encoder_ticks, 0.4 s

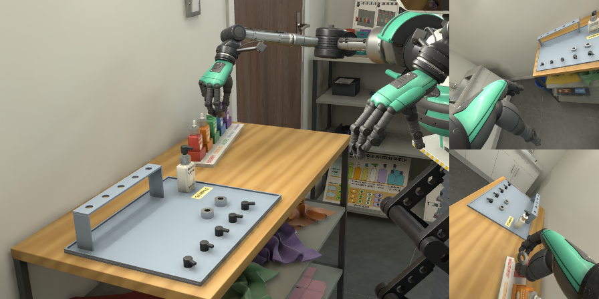R joints 82 66 -64 87 102 -69 -32, 563 -311 160, 0 0 -100, 65 76 0, 22, tips 15 27 124, 23 65 126, 6 65 125, -10 42 56, -22 42 51. L joints 1 70 47 133 80 -101 28, 370 363 275, 0 0 -100, -100 0 0, 96, tips 15 12 123, 21 -106 124, 4 -106 125, -13 -107 122, -28 -104 102. Torso joints 229. Base. Camera 797 1288 636, -14 -93 -34, -99 16 -3
2979,2801,1319,3043,3204,1267,1685,22,15,27,124,23,65,126,6,65,125,-10,42,56,-22,42,51,2064,2840,2585,3563,2962,899,2362,96,15,12,123,21,-106,124,4,-106,125,-13,-107,122,-28,-104,102,229,0,0,2048

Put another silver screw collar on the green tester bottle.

3037,2780,1327,2795,3289,1109,1406,8,16,40,121,23,59,124,6,59,123,-10,43,56,-21,41,51,2063,2840,2584,3562,2961,900,2362,96,15,12,123,21,-106,124,4,-106,125,-13,-107,122,-28,-104,102,230,0,0,2048
